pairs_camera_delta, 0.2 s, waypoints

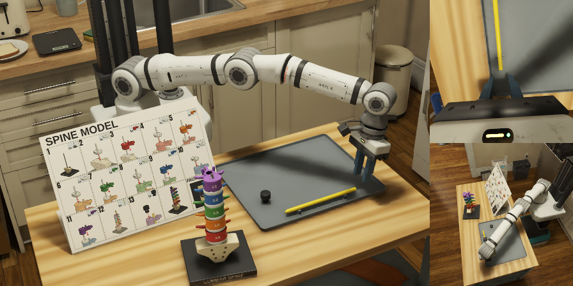R 394 83 1659, -8 86 50, -40 -49 78, 30. Base. Camera 1893, -6 -84 -54

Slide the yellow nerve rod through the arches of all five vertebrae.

position x=-8 y=+18 z=+6 grip=-7 | base forward=-1 left=+0 turn_left=+0.0
